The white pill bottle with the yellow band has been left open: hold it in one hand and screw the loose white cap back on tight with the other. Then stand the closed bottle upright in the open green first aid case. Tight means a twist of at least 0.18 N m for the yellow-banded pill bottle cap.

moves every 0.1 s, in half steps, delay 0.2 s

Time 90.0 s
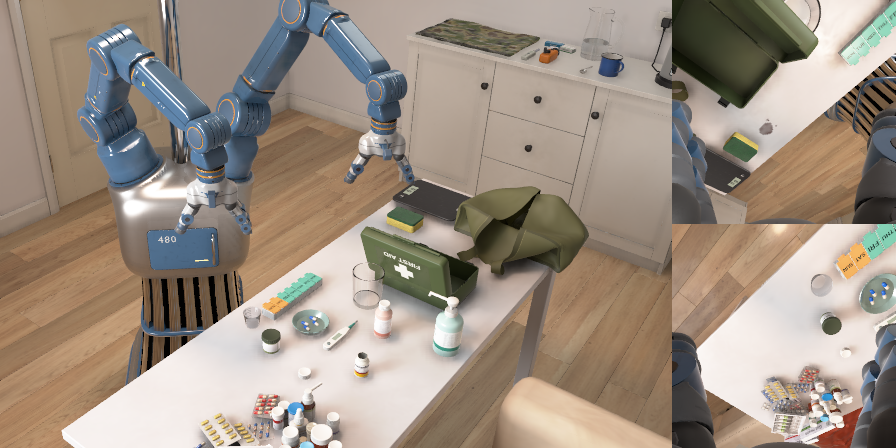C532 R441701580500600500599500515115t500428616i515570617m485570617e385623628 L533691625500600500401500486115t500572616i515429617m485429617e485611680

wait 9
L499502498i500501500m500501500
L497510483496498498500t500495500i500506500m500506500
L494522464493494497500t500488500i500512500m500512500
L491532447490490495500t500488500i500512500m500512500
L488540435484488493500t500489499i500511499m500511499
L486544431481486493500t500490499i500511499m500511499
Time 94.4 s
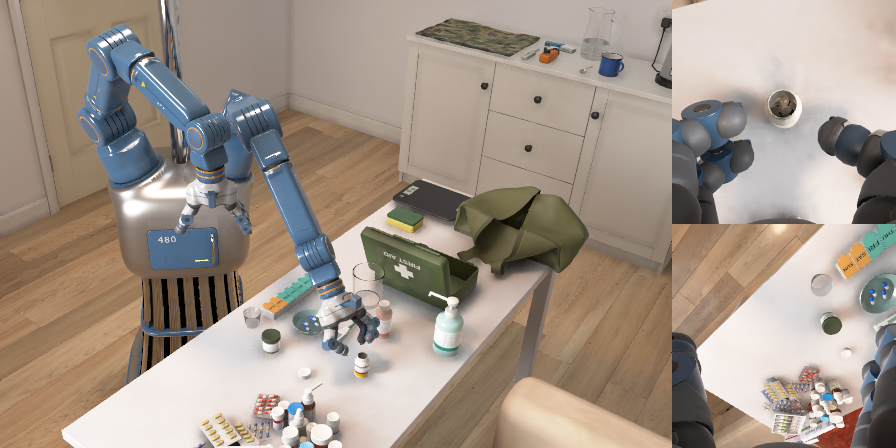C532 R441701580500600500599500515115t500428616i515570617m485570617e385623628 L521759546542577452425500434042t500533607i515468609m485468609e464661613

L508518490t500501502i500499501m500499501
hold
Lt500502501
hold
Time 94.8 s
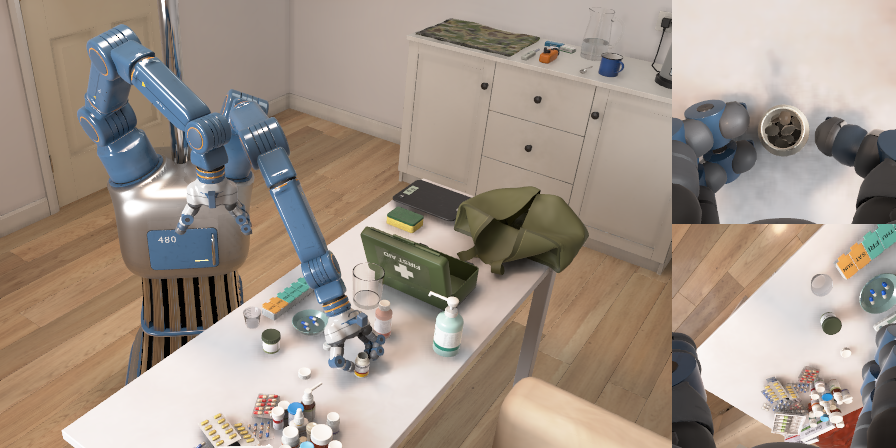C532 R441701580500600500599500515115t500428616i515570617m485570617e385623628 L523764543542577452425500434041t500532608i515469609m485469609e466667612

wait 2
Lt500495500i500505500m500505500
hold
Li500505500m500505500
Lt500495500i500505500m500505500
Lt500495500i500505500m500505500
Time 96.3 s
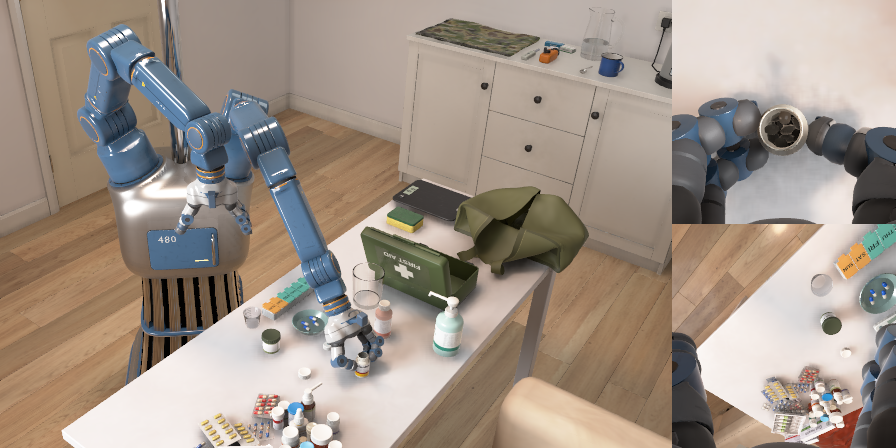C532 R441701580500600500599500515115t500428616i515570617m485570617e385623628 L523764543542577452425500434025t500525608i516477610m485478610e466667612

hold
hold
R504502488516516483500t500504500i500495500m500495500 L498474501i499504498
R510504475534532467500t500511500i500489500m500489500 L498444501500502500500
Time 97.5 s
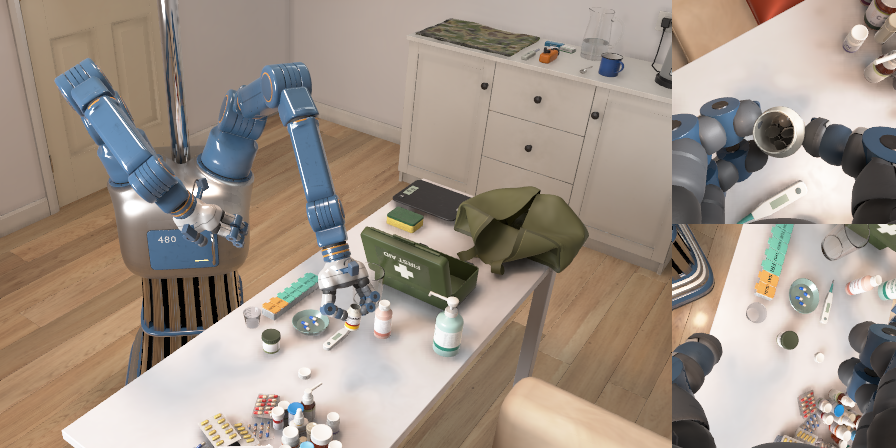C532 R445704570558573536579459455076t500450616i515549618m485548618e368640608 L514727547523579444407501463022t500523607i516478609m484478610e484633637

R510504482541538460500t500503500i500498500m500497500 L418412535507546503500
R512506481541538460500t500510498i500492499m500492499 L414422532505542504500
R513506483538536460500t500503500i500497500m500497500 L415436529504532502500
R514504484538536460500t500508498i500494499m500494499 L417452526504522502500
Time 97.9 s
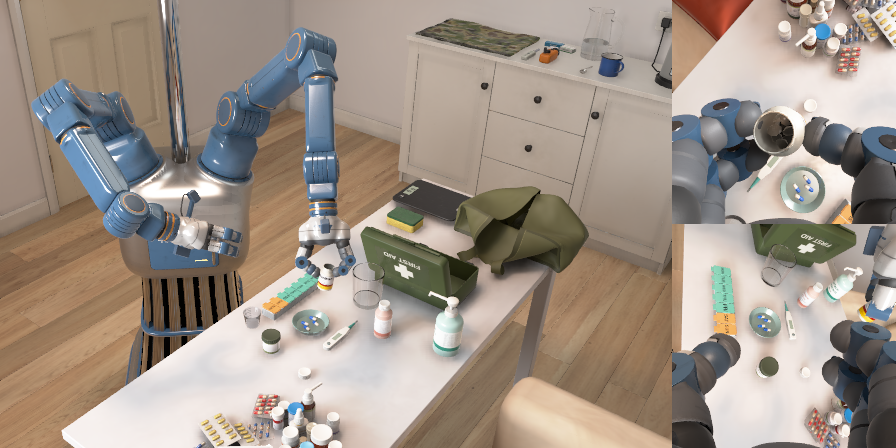C532 R448705566585541533549460423057t500459616i515539618m485539618e356651602 L498707554503582443400501497022t500523608i515478610m485478610e491624655

R516502483540538461500t500500501i500499500m500499500 L423472517502512503500
R520504483540538461500 L443490510501504502500
R523504484541538460500 L470496505
R527500486538536462500t500499500 L489500502
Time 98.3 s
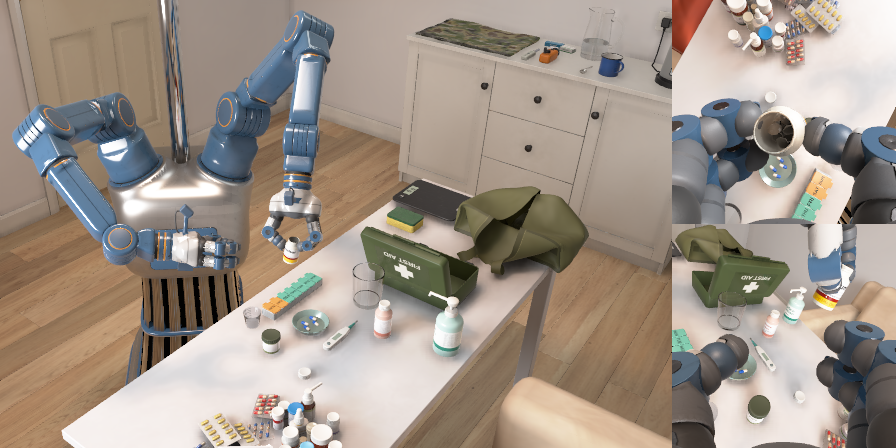C532 R451706562599506514515477404048t500465615i515535617m485535617e346665598 L481699559494583444401500511022t500523608i515478610m485478610e487619659

R535496488525524475500e500562493
R541494491511510488500 L501500502
R530496495
hold
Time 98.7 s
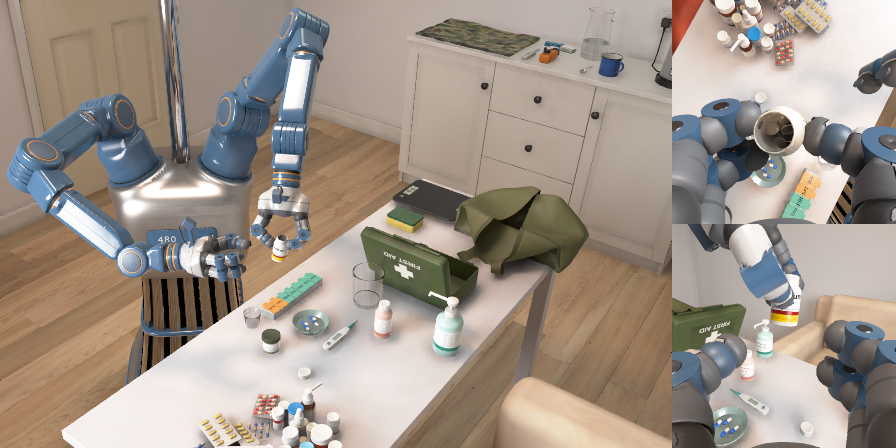C532 R458706559598484491491499400050t500463616i515536617m485535617e345679596 L478698559494583444401500511022t500523608i515478610m485478610e486618658

hold
hold
hold
hold
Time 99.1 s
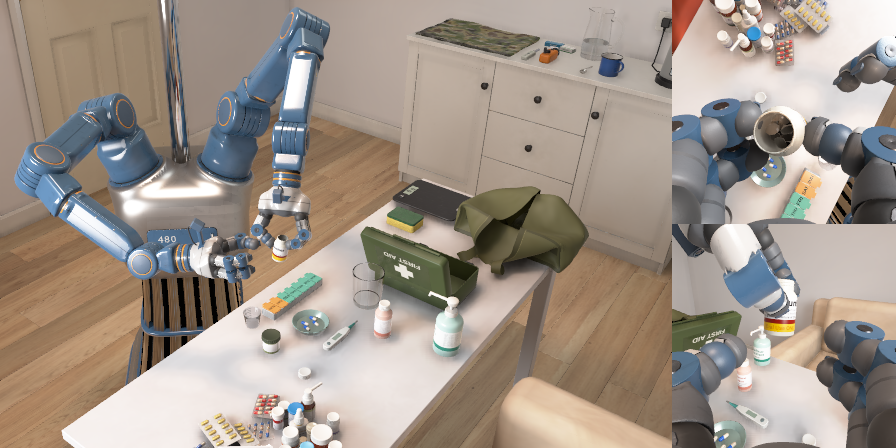C532 R461706559598483491490500400050t500463616i515536617m485535617e346679596 L479698559494583444401500511022t500523608i515478610m485478610e486618658

R519490500502502503500t500504500i500496500m500496500
R542482500504502507500t500505499i500496499m500496499
R558482499505500508500t500502500i500498500m500498500
R559486496506500510500t500503500i500498500m500498500
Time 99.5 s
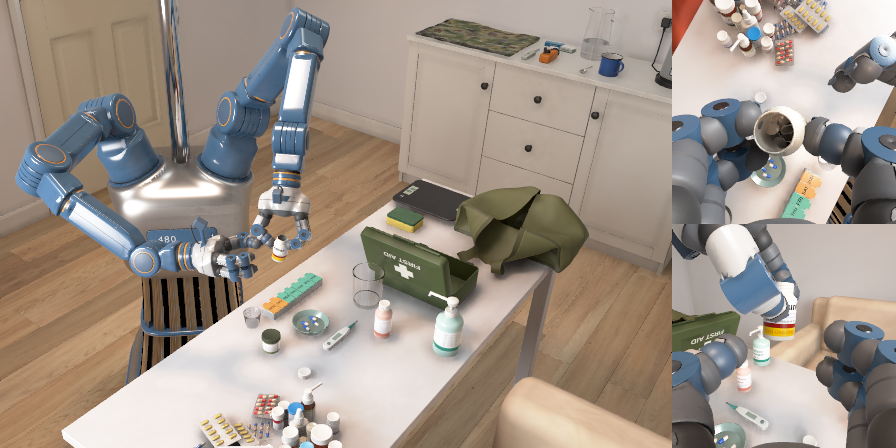C532 R465704559598485490490501401046t500465616i515534617m485533617e349678596 L479698559494583444401500511022t500523608i515478610m485478610e486618658

R550490497505500508500t500509497i500493498m500493498
R536494497504500507500t500502500i500499500m500499500
R518498498t500507498i500494499m500494499
Rt500497501i500501501m500502501
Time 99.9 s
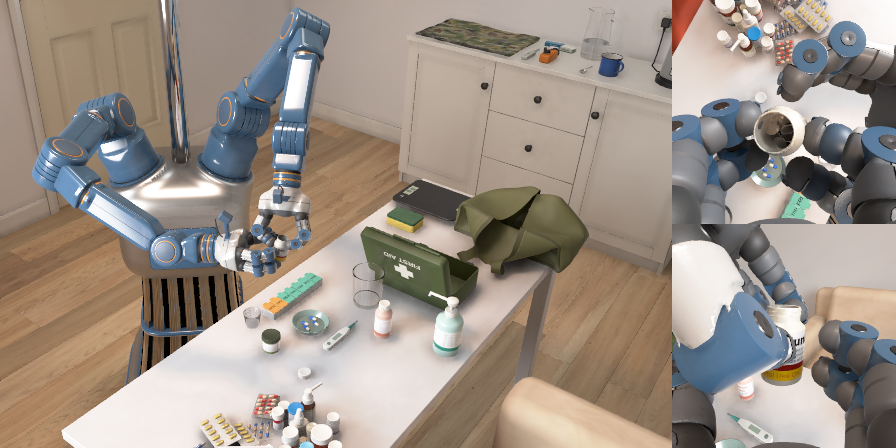C532 R476702558599492490490505401036t500471614i515530616m485529616e358675595 L479699559494583444401500511022t500523608i515478610m485478610e486618658

R501500502
Rt500495502
Rt500501501i500499501m500498501 Li500504498m501506496
Rt500504500i500496500m500496500
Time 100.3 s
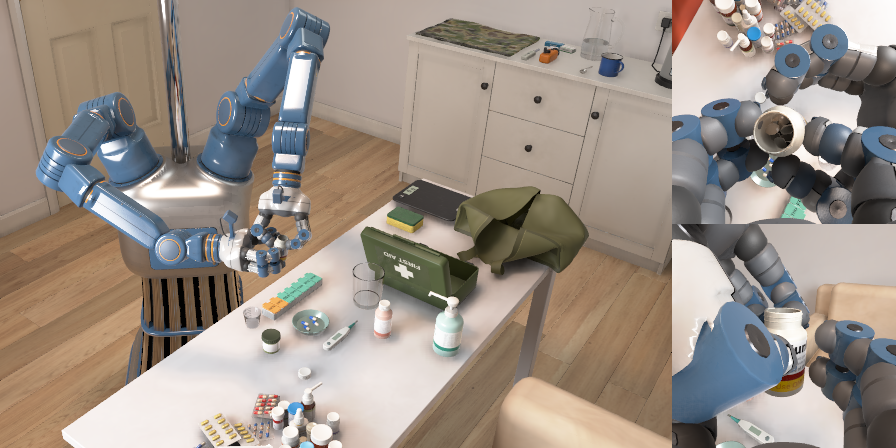C532 R477702558599493489490505401039t500469615i515530617m485530617e359675595 L479699559494583444401500511022t500523608i515478610m485478610e486618658

R498498501t500505500
Rt500505500i500495500m500495500
Rt500505500i500495500m500495500 Lt500497498i500503498m501505496
Rt500500501 Lt500498499i500502499m501504497
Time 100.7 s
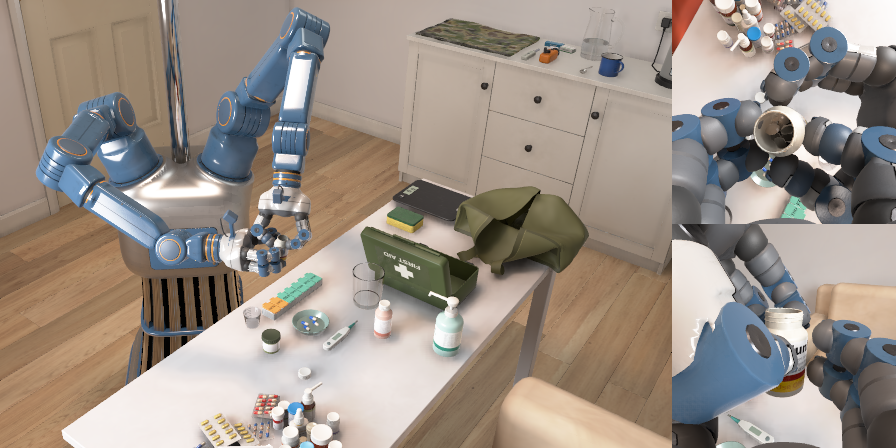C532 R477702558599492489490505401032t500472616i515527617m485527617e359675595 L479699559494583444401500511022t500523608i515478610m485478610e486618658

Rt500499500i500495500m500495500
Ri500497500m500500499
Rt500509496i500495498m500495498
Rt500517492i500490495m500490495
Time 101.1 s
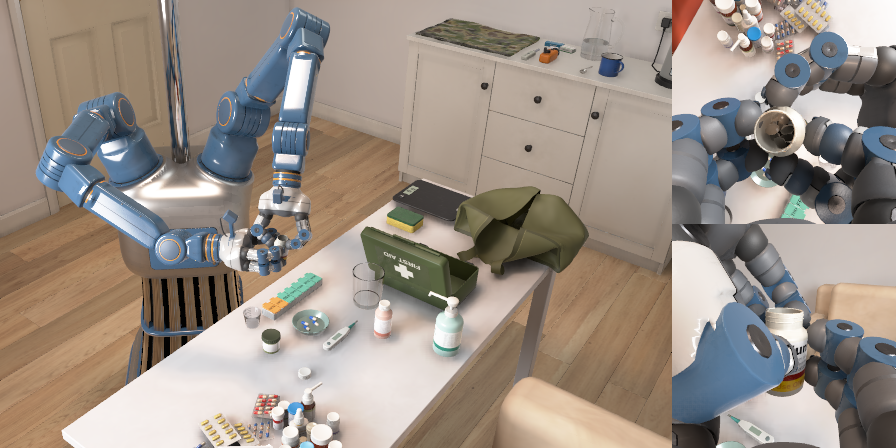C532 R476702558599493489490505401029t500472616i515523618m485524618e359675595 L479699559494583444401500511022t500523608i515478610m485478609e486618658

Rt500522488i500486492m500485492
Ri500485492m500484492
hold
Rt500518490
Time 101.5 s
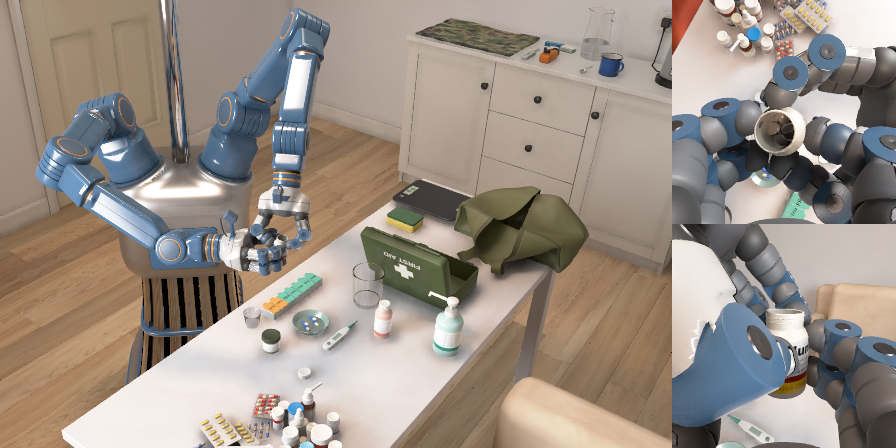C532 R477702558599492490490505401024t500476615i515523617m485523617e359675595 L479698559493583444401500511022t500523608i515478610m485479609e486618658

hold
hold
Lt500497499i500503499
Lt500498499i500501499m501502499
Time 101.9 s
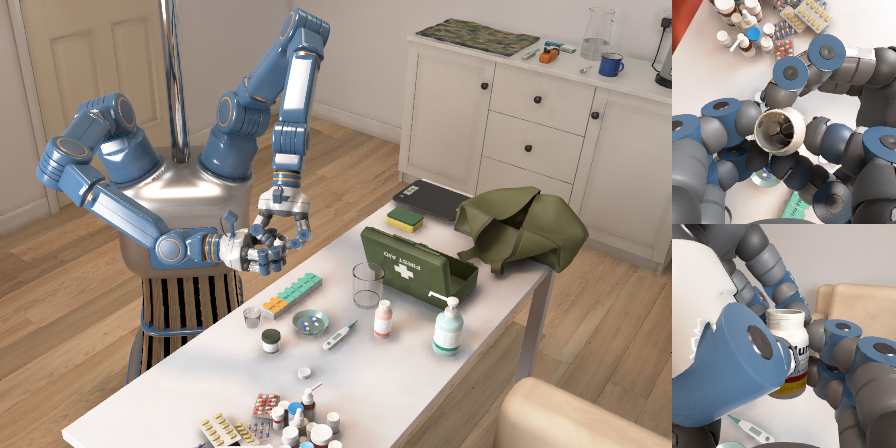C532 R477702558599492489490505401024t500476615i515523617m485523617e359675595 L479699559493583444401500511022t500523608i515478610m485479609e486618658

Lt500501500i500499500m500499500
hold
Lt500502500i500498500m500498500
Lt500502500i500497500m500497500
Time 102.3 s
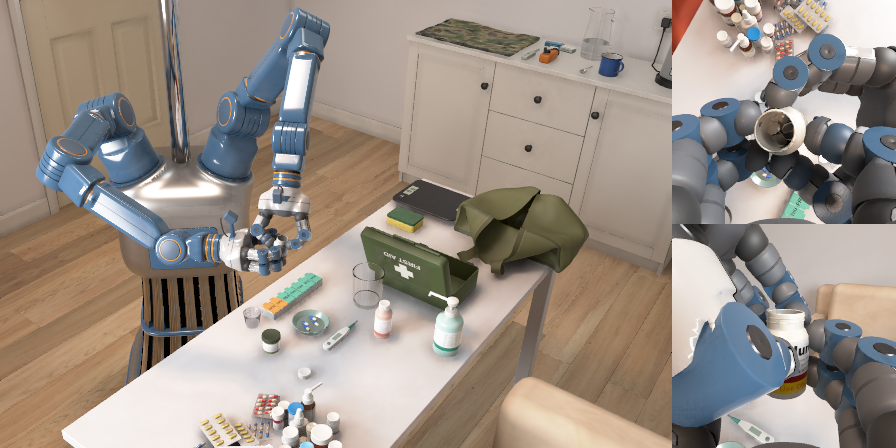C532 R477702558599492489490505401024t500477615i515523617m485523617e359675595 L479698559493583444401500511024t500524608i515477610m485478609e486618658

Lt500504500i500496500m500496500
Lt500507499i500493499m500493500
hold
Lt500504500i500496500
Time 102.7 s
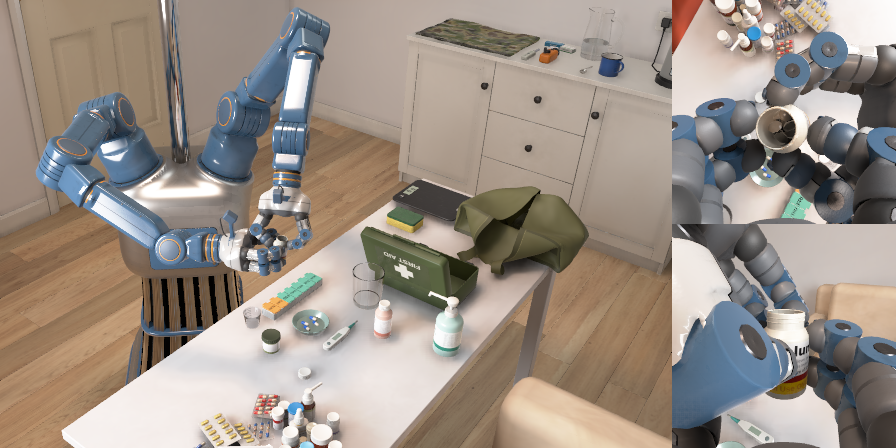C532 R476702558599492489490505401024t500477615i515523617m485523617e359675595 L479699559494583444401500511031t500528608i515474610m485475609e486618658

Li500498500
hold
hold
hold
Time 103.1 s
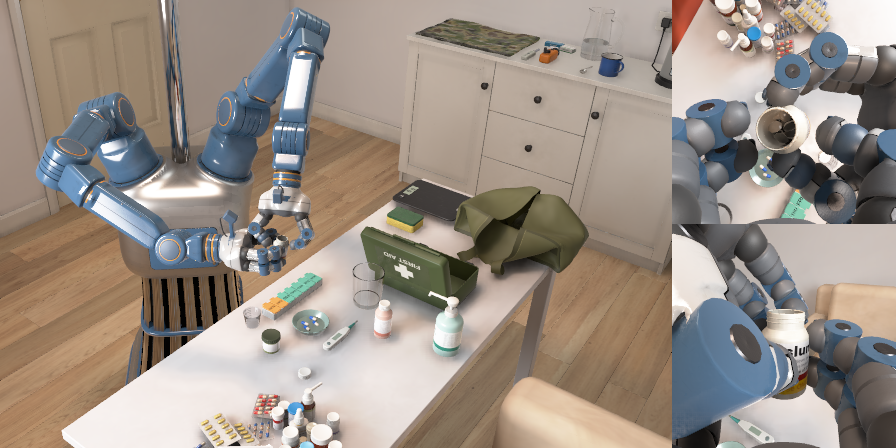C532 R476702558599492489490505401024t500477615i515523617m485523617e359675595 L479699559494583444401500511039t500532608i515470609m485471609e486618658

L501476516
L505450530500502500500
L515430531501506497500
R497498502 L522428512506512494500
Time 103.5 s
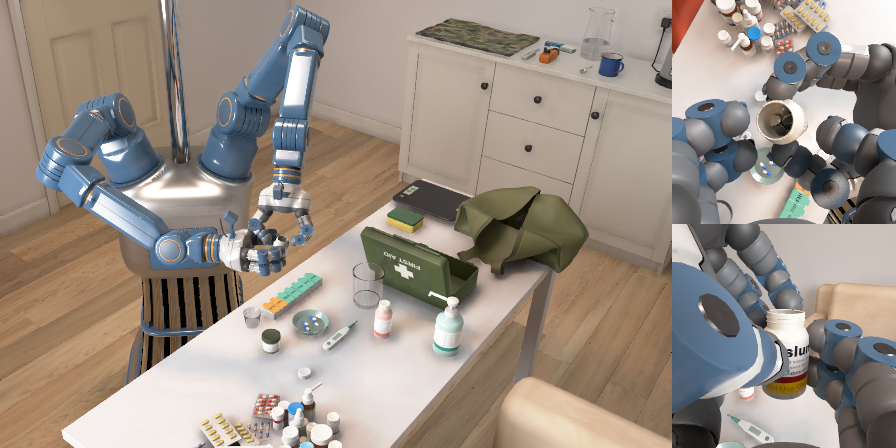C532 R476702558599492489490505401024t500477615i515523617m485523617e359675595 L479693562493583444401500512039t500532608i515470609m485470609e485616663

R476500508499504498500 L534458460513526490500
R453500515497510495500 L542502413517540485500e539574403
R436502518496514490500 L538556410519548481500
R428500524495516489500 L530596434521552477500
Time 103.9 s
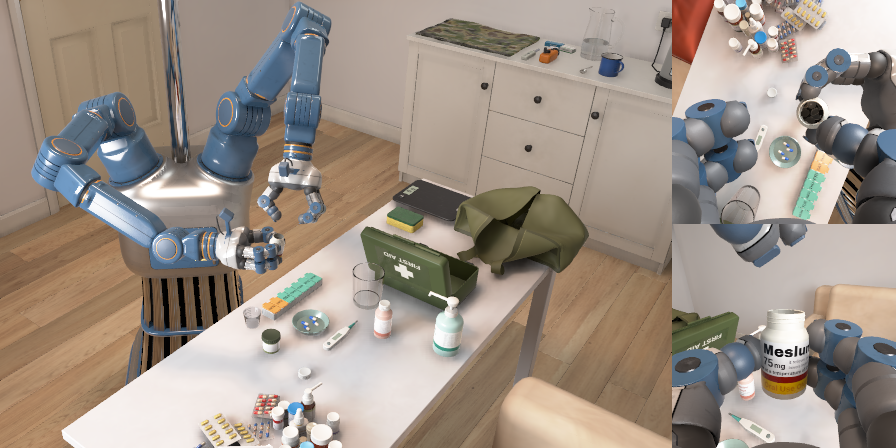C532 R471702560599491486486504401024t500477615i515523617m485523617e352677595 L486685555490587453405506531039t500532608i515470609m485470609e489622657

R422496530495518489500 L516612462521554477500
R422498530494518487500 L507618477521556477500
R425500528494518487500 L507622484520556476500
R429500525494518490500 L505624485520554476500
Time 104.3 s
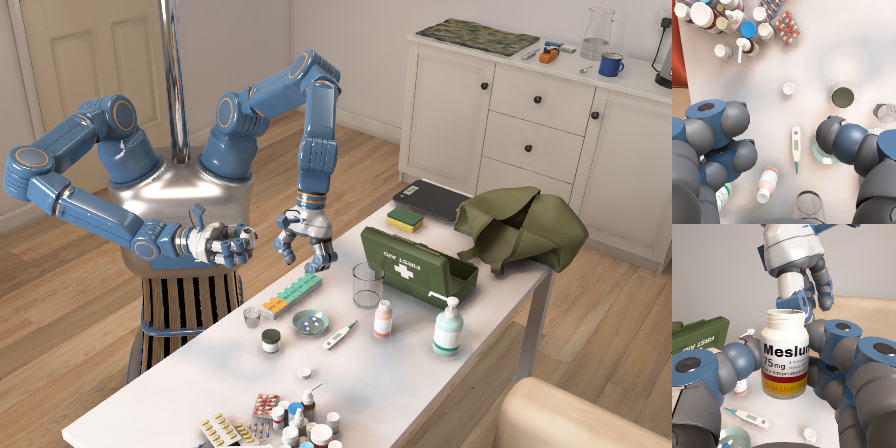C532 R455702565595482473473503404024t500477615i515523617m485523617e334684599 L491708545489596473427511567039t500532608i515470609m485470609e492642636

R437498523495514492500 L506624487520552478500
R450498517496508493500 L504624488519546481500
R473498510498504497500 L504616488514536484500
L504604491508524490500
